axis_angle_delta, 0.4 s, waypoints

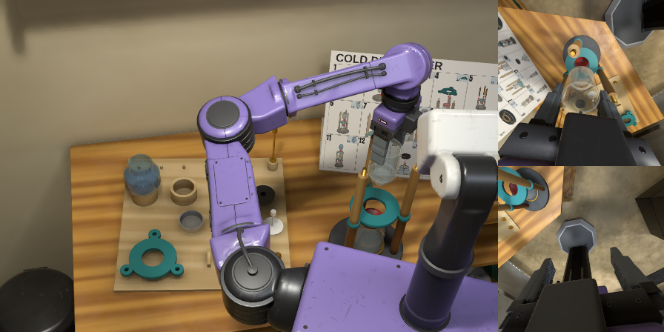R 342 -109 409, 0 0 -100, 0 -100 0, 94. L 511 97 337, 0 0 -100, -91 41 0, 58. Base. Camera -529 100 1377, 65 17 -74, 28 -96 2

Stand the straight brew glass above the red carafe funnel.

right position: 0.0 0.0 0.0
left position: -0.2 0.0 -7.5; rotation: 0.58 0.74 0.34 0.1; gripper: 5.2
base: 0.0 0.0 0.0
